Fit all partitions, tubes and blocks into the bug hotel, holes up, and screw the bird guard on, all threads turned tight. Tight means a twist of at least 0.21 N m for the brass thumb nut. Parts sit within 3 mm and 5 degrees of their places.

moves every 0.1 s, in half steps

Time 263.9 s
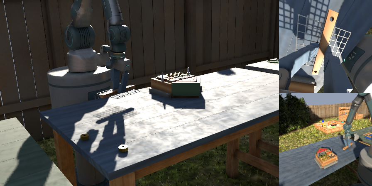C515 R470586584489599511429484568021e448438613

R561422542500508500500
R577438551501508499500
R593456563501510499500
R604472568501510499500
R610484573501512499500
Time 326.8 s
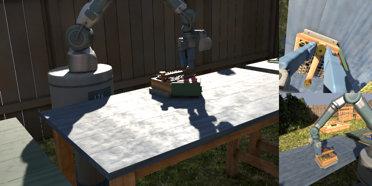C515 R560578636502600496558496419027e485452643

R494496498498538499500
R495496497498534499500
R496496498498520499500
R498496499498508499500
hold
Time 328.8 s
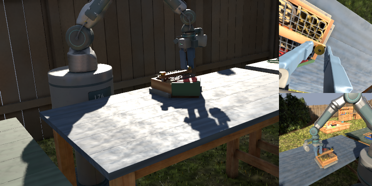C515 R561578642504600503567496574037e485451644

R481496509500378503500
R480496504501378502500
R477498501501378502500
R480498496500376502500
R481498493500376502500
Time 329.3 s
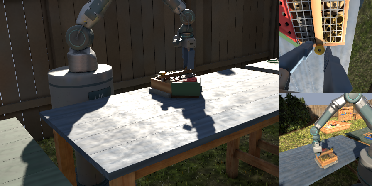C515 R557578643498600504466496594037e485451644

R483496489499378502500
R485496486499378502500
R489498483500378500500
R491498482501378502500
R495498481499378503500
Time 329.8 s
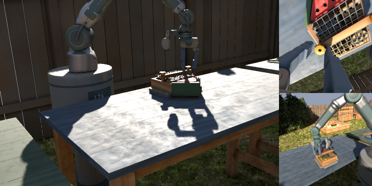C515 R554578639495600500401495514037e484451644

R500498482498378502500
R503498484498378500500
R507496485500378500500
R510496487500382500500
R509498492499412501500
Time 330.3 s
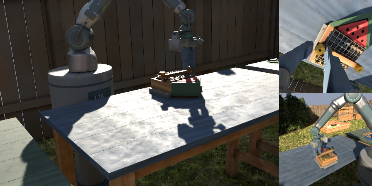C515 R555578635497600495440495420037e484451643

R506498498498446501463
R504496503500476500500
hold
R498496501
hold
hold
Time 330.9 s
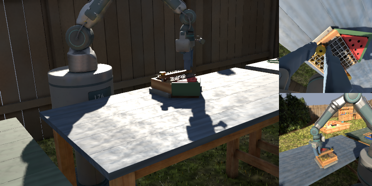C515 R557578635498600494462494408027e485451644

R496496502499522498500
R493496503499546498500
R490496507501580497500
R488496512502606499500
R489496515502620499500
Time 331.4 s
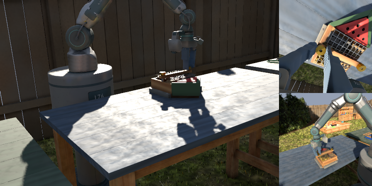C515 R555578636496600496422494438027e485451644

R492496517501622498500
R494496517501622498500
R498496516500622498500
R502496516502622498500
R505496515502622498500
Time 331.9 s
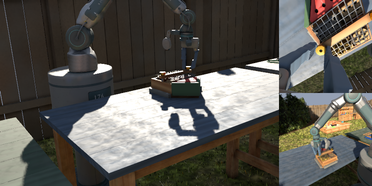C515 R555578640495600501408495540027e485451644

R506496515501622497500
R509496513500622497500
R510496509500622497500
R512496507499622497500
R514496502501622496500
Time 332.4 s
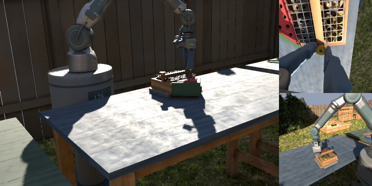C515 R558578642499600504492496600027e485452644

R514496499500624496500
R512496497500624496500
R511496494501622497500
R509496492501622497500
R506496489500622497500
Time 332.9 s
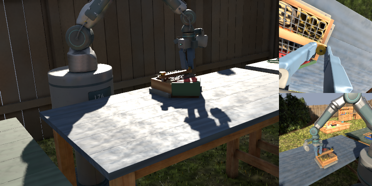C515 R561578640503600502584496554027e485452644

R503496488499624497500
R501496487500624496500
R498496486499624496500
R495496486498622496500
R490496488499622496500
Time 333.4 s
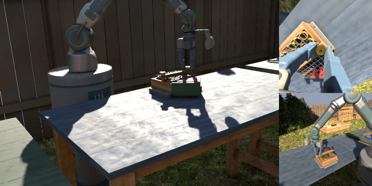C515 R561578637504600497587495452027e485452643

R490496490498616496500
R489496494499588498500
R492496497498556499500
R497496498498526499500
hold
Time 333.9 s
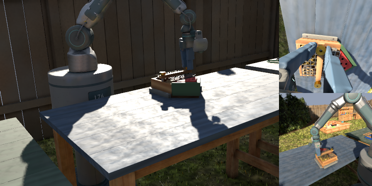C515 R559578635502600495538495408027e485451643

hold
R501496498498500499510
R501496498498496499500
R505496498498478499500
R507496499498452499500
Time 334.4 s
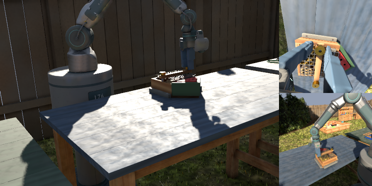C515 R560578635502600495546494412037e485452643

R507496503500420500500
R508496510500394500500
R507498514500380500500
R504498518500378500500
R500498518499378503500
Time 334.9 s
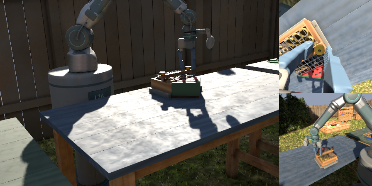C515 R563578638505600498599495487037e486452644

R496496519500378502500
R492498518500378502500
R489496516500378500500
R485496513500376500500
R483496513502376501500
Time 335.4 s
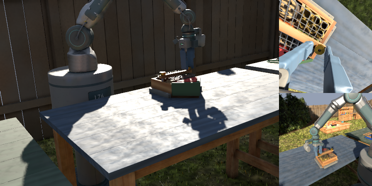C515 R561578642503600503558496581037e485451644

R481498509500378503500
R481498503499378503500
R479498500501378502500
R480496498500378502500
R481496493500378502500
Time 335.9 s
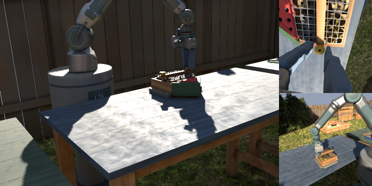C515 R556578643498600504456496590037e485451644

R483498489499376502500
R485498486499376502500
R487498484499378501500
R491496482499378503500
R495498481499378503500
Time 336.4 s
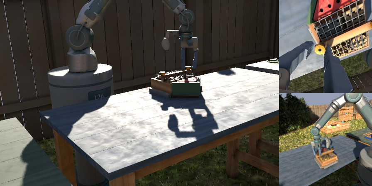C515 R554578639495600499400495503037e484451644

R502498482500378502500
R504498482500378500500
R507496483500378500500
R510496487497384501500
R508496494499412501500
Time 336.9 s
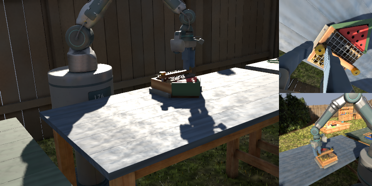C515 R556578635497600495447494415037e485451643

R506498501500446500463
R503498501500476500500
R501498502499492498500
R498496501
hold
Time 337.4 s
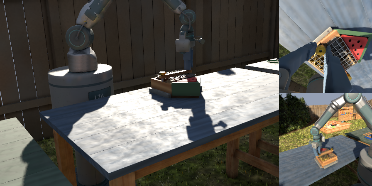C515 R557578635498600494462494408027e485451644

hold
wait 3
R494496502500522500500
R491496504500546500500
R488496508502580499500
R487496510502606499500
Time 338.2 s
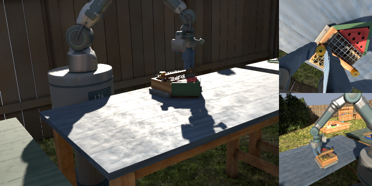C515 R556578636497600495436494423027e485451644

R489496515502620499500
R490496515501622498500
R494496517501622498500
R498496518500622498500
R501496518500622498500
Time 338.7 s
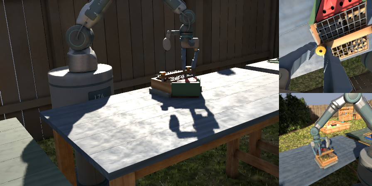C515 R555578639494600500402495520027e485451644

R505496517502622498500
R508496514501622497500
R511496512502622496500
R513496509501622496500
R515496506500622496500
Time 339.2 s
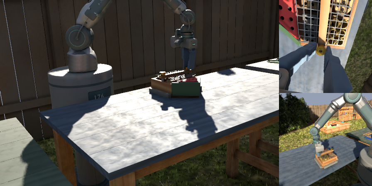C515 R557578642498600504471495596027e485452644

R514496502501622498500
R514494499500622496500
R514494496499622496500
R513494493499622496500
R510494489501622497500
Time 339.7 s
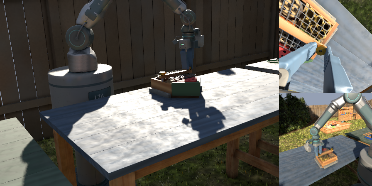C515 R560578641503600503570496571027e485452644

R507494487500624497500
R504494486499624497500
R501494485499622497500
R498494486499622496500
R495494484498624496500
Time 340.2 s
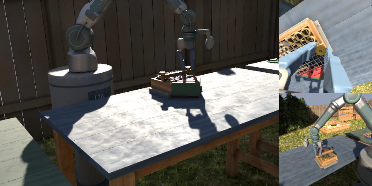C515 R561578638504600499596496472027e486452644

R490494486499624496500
R489494488499616498500
R491494492499588498500
R492494497498554499500
R495494497498526499500
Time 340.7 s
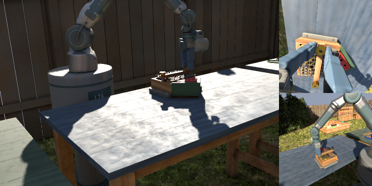C515 R560578635502600495542495409027e485452643

hold
hold
hold
R499494497498498499510
R499494497498496499500
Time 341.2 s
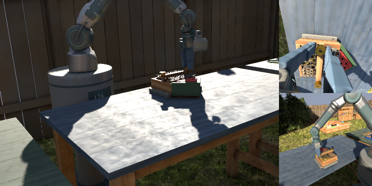C515 R560578635502600494538494408036e485451643

R501494498500478500500
R504498502500454500500
R509498504500424500500
R508498510499402502500
R507498514499390502500
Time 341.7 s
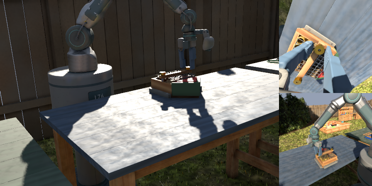C515 R562578636504600496583494444037e485452643

R504498517500386500500
R502496517501386502500
R498496515501386502500
R495498516500386502500
R490498517500386500500
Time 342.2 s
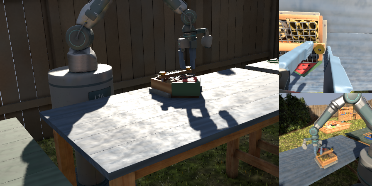C515 R562578640504600501592496540037e486452644

R487496515500386500500
R484496512502386501500
R484498510500386503500
R483498508500386503500
R482498504501386502500
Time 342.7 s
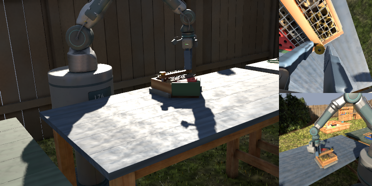C515 R559578643501600504515496599037e485451644

R480496501500386502500
R480496495500386500500
R481496493500386502500
R483498489499386502500
R486498489499392502500
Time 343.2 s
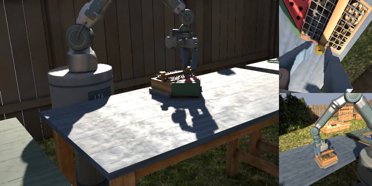C515 R555578641496600503425496566037e484451644

R491498489499418501500
R497498492500448500463
R500498496500476500500
hold
R497496499
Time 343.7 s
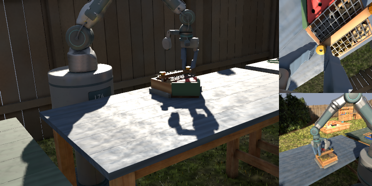C515 R555578640495600501408495538027e485451644

hold
hold
R499496503500522500500
R500496504500546500500
R503496507500578500500
R505496509500598500500
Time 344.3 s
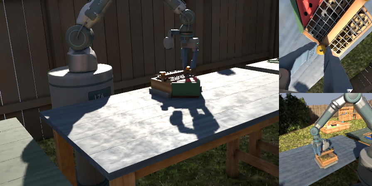C515 R555578641496600502423495563027e485451644

R509496508502610499500
R510496506500612497500
R511496504499614497500
R512496502501614498500
R512496499500612498500
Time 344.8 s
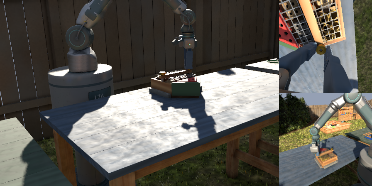C515 R558578642499600505510495599027e485452644

R512496497500612496500
R510496493499612496500
R510496493499608498500
R506496492500586497500
R504496495500562497500
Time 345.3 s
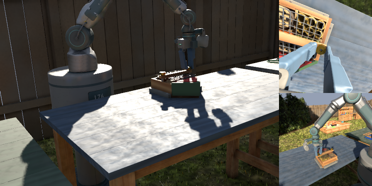C515 R561578640503600502585496552027e485452644

R502496497499548497500
R502496496501542498500
R501496498501528498500
hold
hold
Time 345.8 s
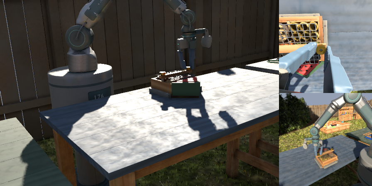C515 R561578639504600501597495525027e485452643

hold
R502496501501512498500
R502496501501522498500
R502496500500520498500
hold
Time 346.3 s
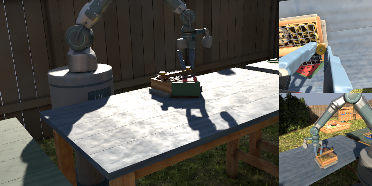C515 R561578639505600501599495516028e485452643

hold
R502496500500502500510
R502496500500500500508
hold
R502496500500500500500
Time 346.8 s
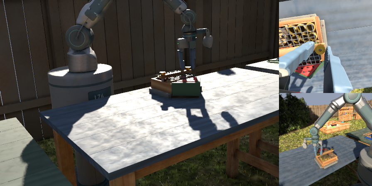C515 R562578639505600501599495516036e486452644

hold
R496496499
hold
hold
hold
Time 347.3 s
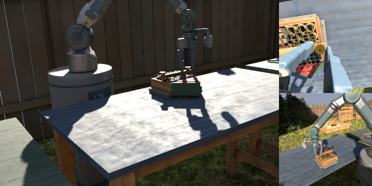C515 R562578639504600501599496515036e486452644

R498472502
R498446502
R498416500498500502500
R496402499499500504535
R498394500499500506500
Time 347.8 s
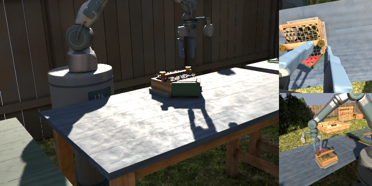C515 R562561639503600500599497515038e479447644

R496398499499500506500
R496418499
R496438499499500504500
R498466500500500502500
hold
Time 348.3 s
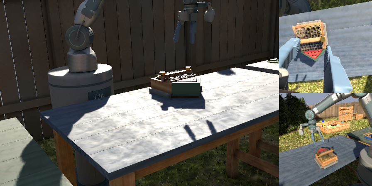C515 R562545639500600500599500515071e474443645

hold
hold
hold
hold
hold
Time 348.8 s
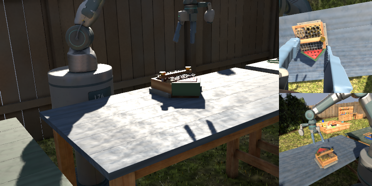C515 R562545639500600500599500515071e474443645

hold
hold
hold
hold
hold
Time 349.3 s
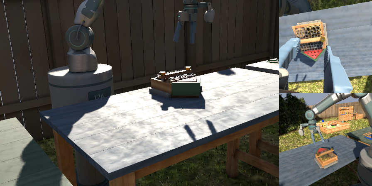C515 R562545639500600500599500515071e474443645

done
